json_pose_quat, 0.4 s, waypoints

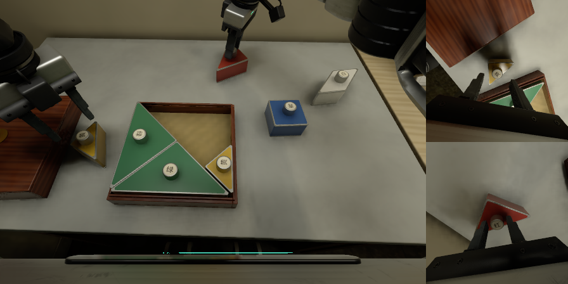R 620 -54 926, 6 14 -99, -90 44 1, 40. L 331 262 966, 0 0 -100, 75 -66 0, 56. Base. Head 0 58. Camera 109 0 1257, 53 0 -85, 0 -100 0
{"right": {"position": [0.620, -0.054, 0.926], "rotation": [0.062, -0.528, 0.846, 0.042], "gripper": 0.040}, "left": {"position": [0.331, 0.262, 0.966], "rotation": [0.001, -0.911, -0.413, 0.001], "gripper": 0.056}, "base": [0.000, 0.000, 0.000], "head": [0.000, 1.013]}

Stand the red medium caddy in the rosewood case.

{"right": {"position": [0.620, -0.054, 0.924], "rotation": [0.063, -0.527, 0.846, 0.042], "gripper": 0.000}}
